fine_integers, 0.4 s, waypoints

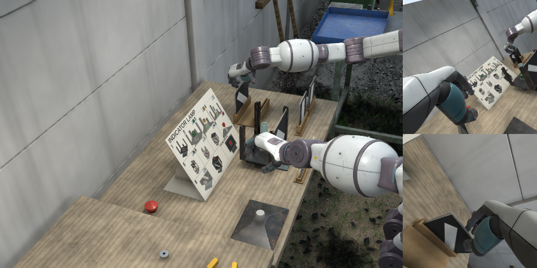R 865 -325 930, 3 -49 -87, 100 -1 4, 21, tips 22 38 153, 33 79 154, 9 80 154. L 529 409 1091, 38 -18 -91, -82 38 -42, 37, tips 22 -29 153, 34 -87 155, 9 -87 155. Base. Camera 170 1526 2029, 37 -73 -57, -91 -41 -6
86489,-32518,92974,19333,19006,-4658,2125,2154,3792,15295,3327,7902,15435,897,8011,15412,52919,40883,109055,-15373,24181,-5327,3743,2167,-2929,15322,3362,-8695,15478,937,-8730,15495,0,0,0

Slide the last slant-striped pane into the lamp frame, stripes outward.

86514,-32505,91419,19313,19000,-4602,2346,2136,3595,15310,3370,8011,15466,897,7973,15444,52877,40912,109055,-15370,24179,-5334,3717,2134,-2899,15396,3361,-8736,15479,940,-8724,15497,-4,4,1
